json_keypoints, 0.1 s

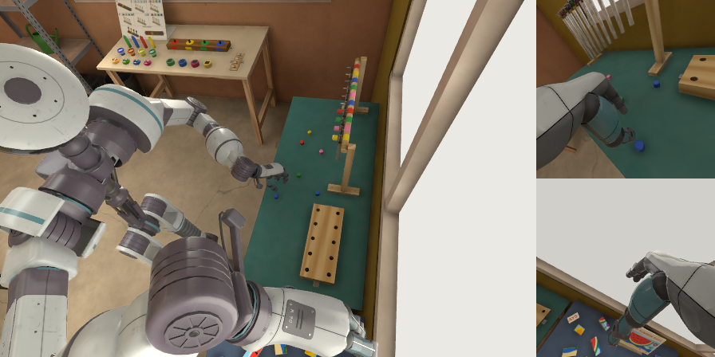R 710 -264 746, 0 0 -100, 100 0 0, 119, tips 21 -14 152, 30 130 154, 6 130 155. L 442 359 81, 17 -4 -98, -58 -81 -7, 20, tips 21 -30 153, 22 -86 155, 9 -54 92. Base. Camera 717 -313 1253, -24 50 -83, 96 26 -13
{"right": {"points": [709.8, -263.9, 865.6, 640.7, -264.0, 745.3, 779.7, -263.9, 745.8], "thumb": [21.3, -13.6, 151.9], "index": [30.0, 129.6, 153.6], "middle": [5.7, 130.3, 154.5]}, "left": {"points": [422.0, 364.0, 199.4, 430.8, 343.2, 79.9, 453.9, 375.4, 82.6], "thumb": [21.3, -30.0, 153.2], "index": [22.4, -86.1, 154.8], "middle": [8.9, -54.2, 92.4]}, "base": [0.0, 0.0, 0.000]}

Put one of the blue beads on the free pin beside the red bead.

{"right": {"points": [709.7, -264.0, 864.8, 640.5, -264.1, 744.6, 779.5, -263.9, 745.0], "thumb": [21.2, -13.5, 151.9]}, "left": {"points": [423.8, 335.2, 170.9, 415.5, 319.2, 50.6, 440.3, 350.3, 51.3], "thumb": [21.4, -30.0, 153.1], "index": [22.0, -86.2, 154.7], "middle": [8.8, -54.5, 92.2]}, "base": [0.1, 0.0, 0.000]}
